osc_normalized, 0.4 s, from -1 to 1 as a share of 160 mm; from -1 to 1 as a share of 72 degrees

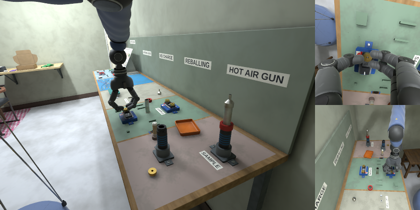R 680 -98 44, 0 1 -100, 100 -3 0, 12, tips 0 -20 159, 15 15 161, -15 14 162. Base. Camera 465 -853 383, 43 81 -39, 87 -49 -6

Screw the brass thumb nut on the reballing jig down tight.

[-0.001, 0.000, -0.006, 0.002, 0.001, 0.058, 0.75, 0.000, -0.114, 0.057, 0.000, 0.114, 0.048, 0.000, 0.120, 0.060, 0.000, 0.000, 0.000]
